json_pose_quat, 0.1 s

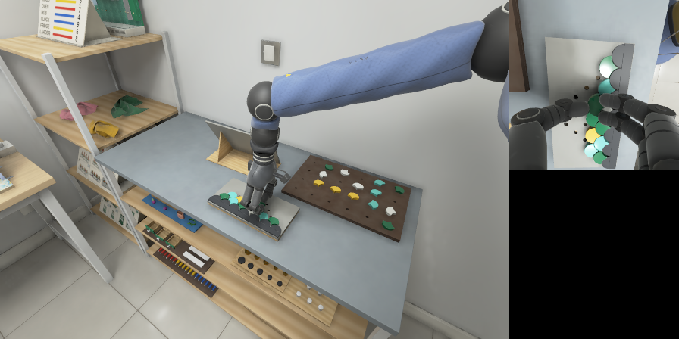R 688 61 46, -4 2 -100, -89 45 5, 14, tips 0 -19 158, 15 17 160, -15 18 160. Camera 143 8 629, 78 10 -62, 13 -99 0
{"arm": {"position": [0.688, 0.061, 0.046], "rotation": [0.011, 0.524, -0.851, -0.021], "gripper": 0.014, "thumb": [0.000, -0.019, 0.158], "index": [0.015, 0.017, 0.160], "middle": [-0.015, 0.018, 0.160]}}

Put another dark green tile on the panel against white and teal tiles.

{"arm": {"position": [0.689, 0.057, 0.043], "rotation": [0.004, 0.506, -0.863, -0.014], "gripper": 0.000, "thumb": [0.000, -0.015, 0.156], "index": [0.015, 0.013, 0.158], "middle": [-0.015, 0.014, 0.158]}}
